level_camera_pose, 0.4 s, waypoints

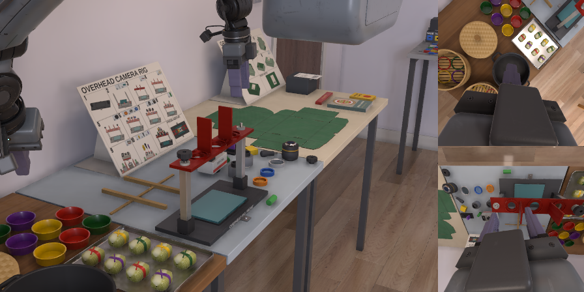R 55 373 1405, 9 100 4, -31 6 -95, 58. L -325 361 863, -6 83 56, 99 0 11, 0. Base. Camera 1480, 0 35 93, 100 0 0
R514593601509600504469506405058 L419590466494583556599500511000 B500500500

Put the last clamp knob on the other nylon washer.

R535609628506600505471507405058
